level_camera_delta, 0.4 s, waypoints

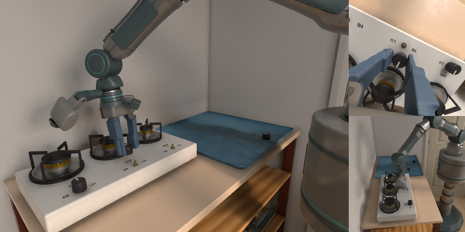R -156 277 596, 13 99 -10, -59 0 -81, 33. Base. Camera 387, -1 28 96, 100 3 0

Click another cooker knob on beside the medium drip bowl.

R514503490500497500496 B500500500
